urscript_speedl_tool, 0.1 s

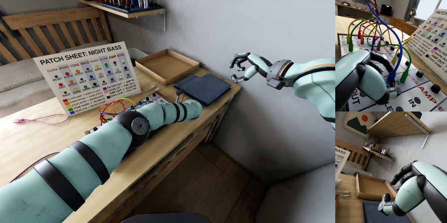R 216 223 383, -54 73 42, -9 -55 83, 13, tips 14 22 91, 14 57 91, 5 37 62. L -71 449 420, -49 49 72, 82 0 57, 1, tips 14 -29 89, 19 -46 92, 6 -38 53. Base. Head -3 38. Camera 1320, 0 74 67, 100 -1 0

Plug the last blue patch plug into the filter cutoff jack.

speedl(in_tool([0.000, 0.000, 0.000, 0.00, 0.00, 0.00]), a=5) # right
rq_move(214) # right
set_thumb([0.000, 0.000, 0.000]) # right
set_index([0.000, 0.000, 0.000]) # right
set_middle([0.000, 0.000, 0.000]) # right
speedl(in_tool([-0.006, -0.009, 0.011, 0.00, 0.00, 0.00]), a=5) # left
rq_move(255) # left
set_thumb([0.000, 0.000, 0.000]) # left
set_index([0.000, 0.000, 0.000]) # left
set_middle([0.000, 0.000, 0.000]) # left
set_base([0.000, 0.000, 0.00])
set_head([0.00, 0.00])
